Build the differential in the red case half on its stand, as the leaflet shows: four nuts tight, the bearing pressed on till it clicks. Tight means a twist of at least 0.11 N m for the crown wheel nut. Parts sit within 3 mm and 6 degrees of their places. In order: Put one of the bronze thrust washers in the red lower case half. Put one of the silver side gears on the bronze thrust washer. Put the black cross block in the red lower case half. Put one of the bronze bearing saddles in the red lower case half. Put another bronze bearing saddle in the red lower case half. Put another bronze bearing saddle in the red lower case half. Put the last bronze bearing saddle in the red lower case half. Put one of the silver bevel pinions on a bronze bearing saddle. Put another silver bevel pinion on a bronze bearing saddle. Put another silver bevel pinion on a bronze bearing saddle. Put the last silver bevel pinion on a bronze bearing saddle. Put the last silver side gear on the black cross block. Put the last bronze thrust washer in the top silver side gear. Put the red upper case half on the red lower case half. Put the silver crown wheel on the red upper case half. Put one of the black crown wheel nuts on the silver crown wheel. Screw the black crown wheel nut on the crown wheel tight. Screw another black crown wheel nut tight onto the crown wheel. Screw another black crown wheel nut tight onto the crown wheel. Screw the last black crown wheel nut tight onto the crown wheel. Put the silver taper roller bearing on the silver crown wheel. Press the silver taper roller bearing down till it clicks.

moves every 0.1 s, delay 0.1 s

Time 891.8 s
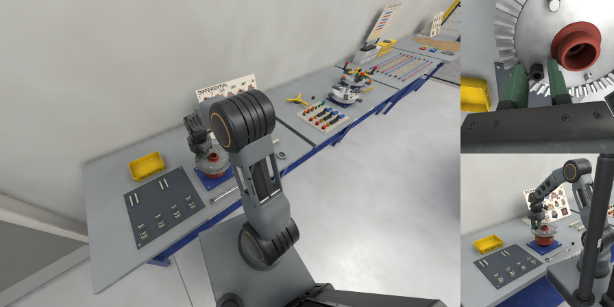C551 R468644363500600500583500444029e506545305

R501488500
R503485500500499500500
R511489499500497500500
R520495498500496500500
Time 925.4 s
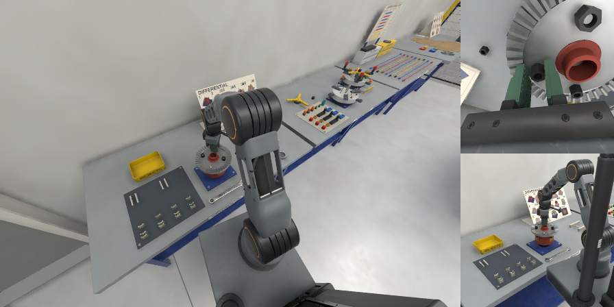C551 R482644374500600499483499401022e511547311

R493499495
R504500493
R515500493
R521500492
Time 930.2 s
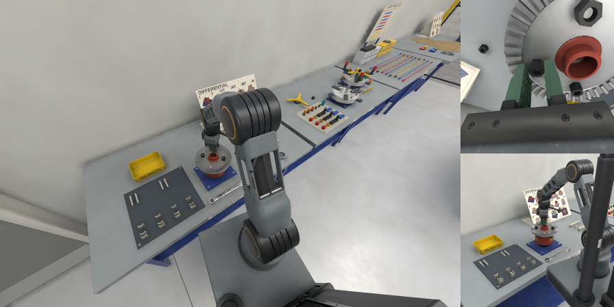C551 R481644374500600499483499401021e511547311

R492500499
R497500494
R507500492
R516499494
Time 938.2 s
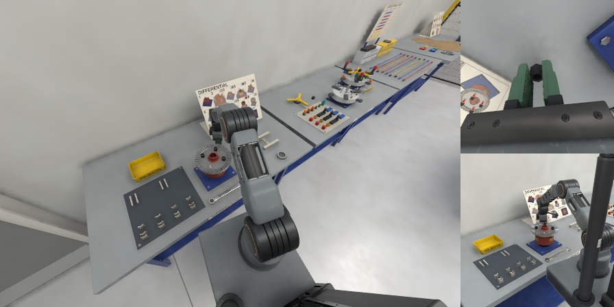C551 R484667407499600500494500400016e507573337

R497456476500480499500
R496457463500470500500
R496460453500462500500
R495468447500458500500
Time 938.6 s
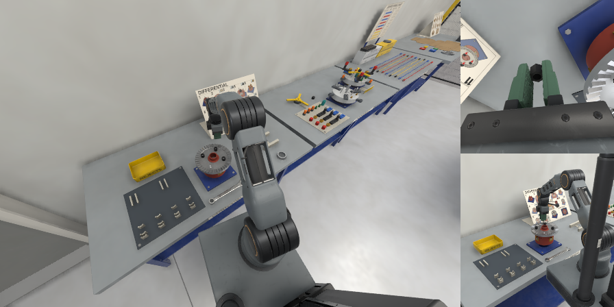C551 R483646396500600501525501403016e509558325

R495478445500456500500
R495489444499456499500
R494496444499456499500
R494499446500457500500
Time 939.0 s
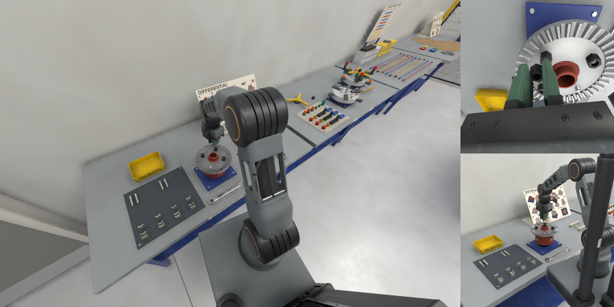C551 R482635376499600502573502432016e513544306

R495500449500460501500
R497501460499468500500
R498503473499477500500
R498505485499487500500
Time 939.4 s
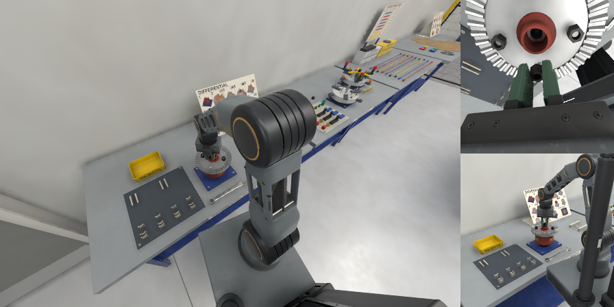C551 R480635351498600501600502492016e517538292

R499506494499495500500
R500505498
R500502500500500500500
hold
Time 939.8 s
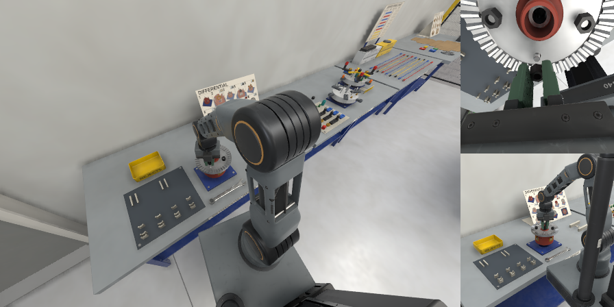C551 R479637347498600499600502504016e517537290

hold
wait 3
R500501501
hold
R500500500
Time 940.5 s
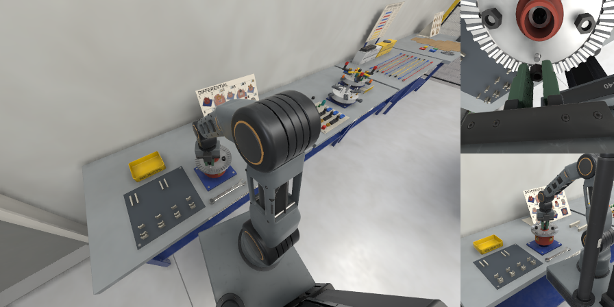C551 R479637347498600499600502504016e517537290

hold
hold
R500501501500501499500
R499502501499501498500
R499506500499501498500
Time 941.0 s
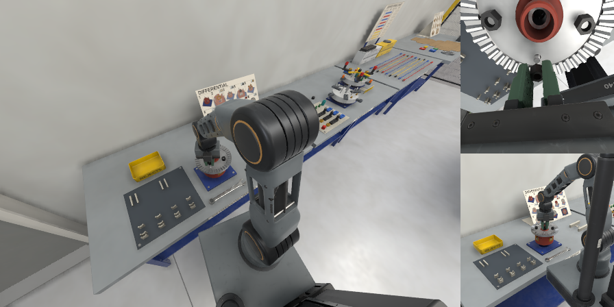C551 R479638347498600499600502503016e517538291

R500509500
R500510500
R500510500
R500507500
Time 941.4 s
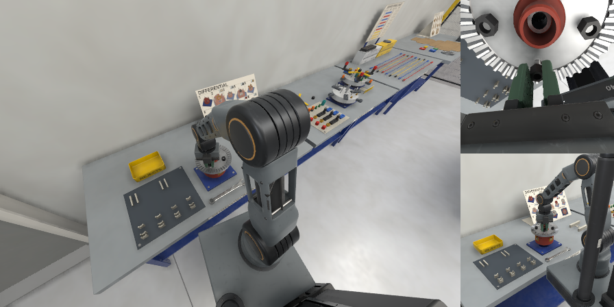C551 R479642347500600499600500502016e515538293

R500503500499502500500
R500501500499510500500
R500501500500520500500
R500501500500534500500
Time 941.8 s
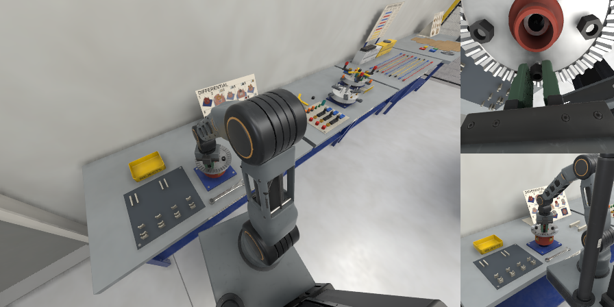C551 R479643348500600498600500496016e514539294

R500501500500546500500
R501501500500553501500
R501501500499555501500
R501501500499556501500
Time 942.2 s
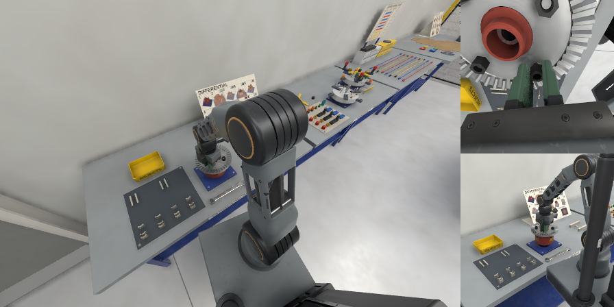C551 R479643348499600499571500429016e515539294

R501501500500555500500
R501501500500548500500
R501501500500539500500
R501501500500526500500
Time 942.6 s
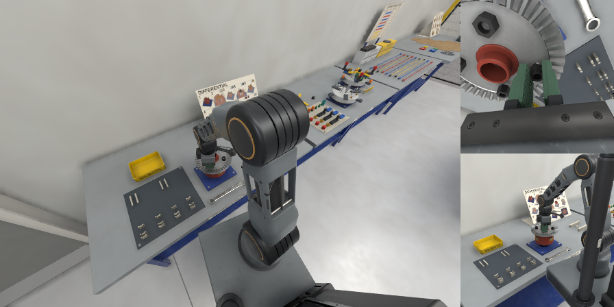C551 R479643348498600500508500400016e515539293

R501501499500514500500
R501501499500506500500
hold
hold
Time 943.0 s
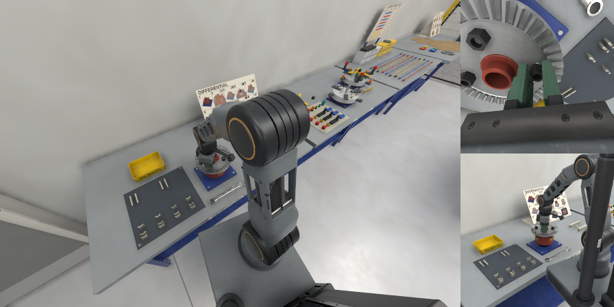C551 R479643347498600500482500402016e515539293

R500500500
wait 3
R500500500500500500510
R500500500500500500504
hold
hold
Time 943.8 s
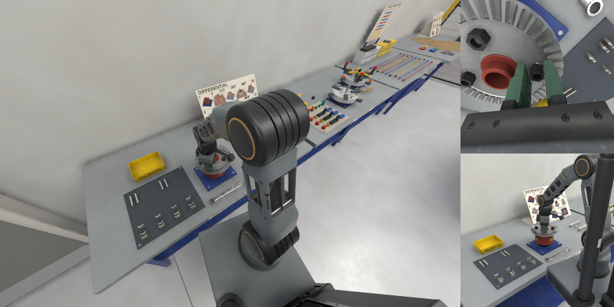C551 R479643348498600500482500402026e515539293

R499501501
R495503504500500499500
R492504506500500498500
R490502505
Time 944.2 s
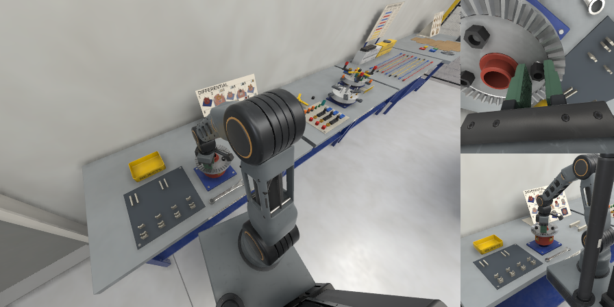C551 R477644348500600500482500402021e514539295

R490501503
R493500498
R500499494
R510499493
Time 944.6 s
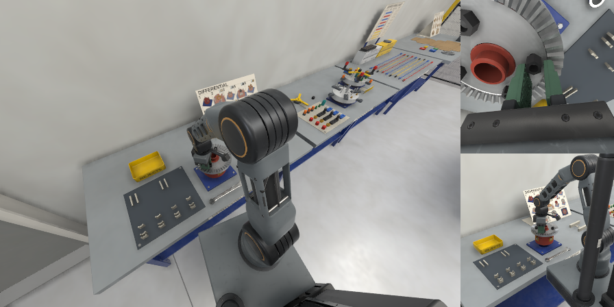C551 R475644348500600500482500402021e512540295

R518500492
R522500491499501500500
R519500495
R512500500
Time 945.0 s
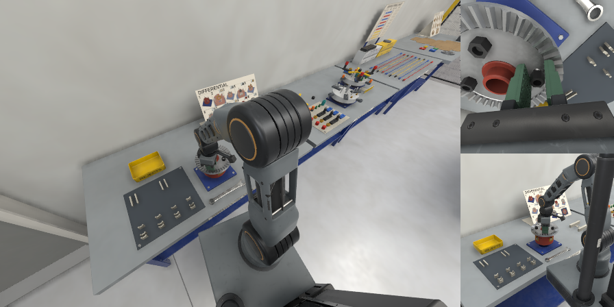C551 R480644346499600501482501402022e515538292

R502500506
R490500508
R482500507
R478500508
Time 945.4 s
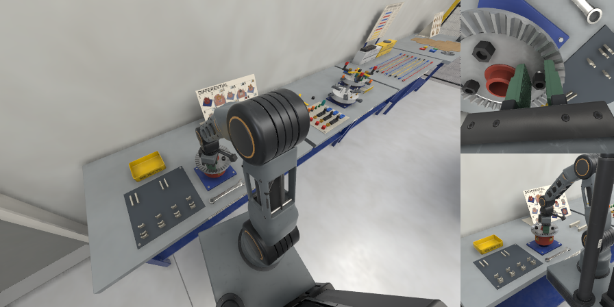C551 R480644348500600500482500402021e515539294

R481500505
R489499498
R498499494
R510500493
